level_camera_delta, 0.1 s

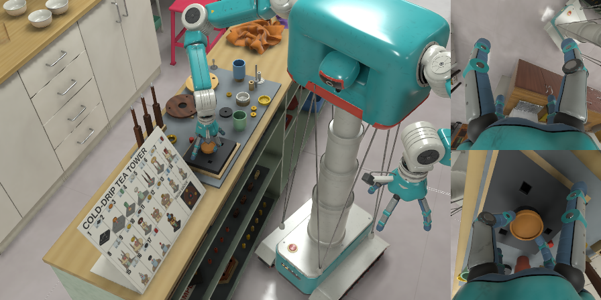R -121 1252 1189, -1 100 -3, -76 1 65, 48, tips 0 -30 123, 84 0 118, 0 31 123, -81 0 120. L 356 905 641, 0 100 0, -69 0 73, 126, tips 0 73 123, 73 0 123, 0 -73 123, -73 0 123. Base. Camera 2118, -4 73 68, 100 5 0

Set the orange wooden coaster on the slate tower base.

R501505500501500500485t500517494i501500499m500476490r500500500 L500500500 B500500500
